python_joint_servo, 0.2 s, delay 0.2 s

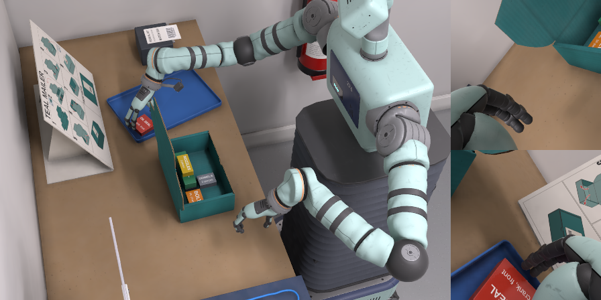R joints 40 34 -7 80 70 -85 11, 608 -284 835, 0 0 -100, 90 44 0, 65, tips 13 1 105, 18 78 106, 4 80 105. L joints 40 77 -34 136 75 -86 83, 432 238 932, 0 0 -100, -98 18 0, 50, tips 13 -9 104, 18 -70 106, 3 -71 105. Torso joints 228. Base. Camera 792 1074 2307, -20 -61 -77, -96 29 2
right.servo_j([0.697, 0.597, -0.123, 1.400, 1.229, -1.484, 0.187])
right.gripper.move(0.065)
right.move_thumb(0.013, 0.001, 0.105)
right.move_index(0.018, 0.078, 0.106)
right.move_middle(0.004, 0.080, 0.105)
left.servo_j([0.700, 1.347, -0.600, 2.379, 1.307, -1.495, 1.448])
left.gripper.move(0.050)
left.move_thumb(0.013, -0.009, 0.104)
left.move_index(0.018, -0.070, 0.106)
left.move_middle(0.003, -0.071, 0.105)
torso.move(0.228)
base.move(0.000, 0.000, 0.000)

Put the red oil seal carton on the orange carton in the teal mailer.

right.servo_j([0.653, 0.599, -0.119, 1.421, 1.220, -1.455, 0.168])
right.gripper.move(0.070)
right.move_thumb(0.013, -0.002, 0.105)
right.move_index(0.018, 0.080, 0.105)
right.move_middle(0.004, 0.081, 0.105)
left.move_index(0.018, -0.070, 0.105)
